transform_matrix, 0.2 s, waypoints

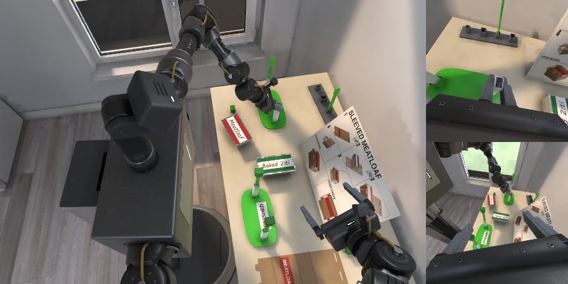R 485 -65 464, -24 82 -52, 88 41 23, 110. L 472 467 133, 71 8 -70, 12 -99 0, 15. Camera 248 -298 1183, -5 49 -87, 100 0 -6
right matrix: -0.402 0.882 -0.244 0.485 0.404 0.411 0.817 -0.065 0.822 0.230 -0.522 0.464; gripper: 0.110
left matrix: 0.698 0.116 0.707 0.472 0.080 -0.993 0.084 0.467 0.712 -0.002 -0.702 0.133; gripper: 0.015

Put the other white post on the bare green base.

right matrix: -0.402 0.882 -0.244 0.486 0.404 0.411 0.818 -0.065 0.822 0.230 -0.521 0.464
left matrix: 0.697 0.115 0.708 0.473 0.079 -0.993 0.084 0.467 0.712 -0.002 -0.702 0.116; gripper: 0.000
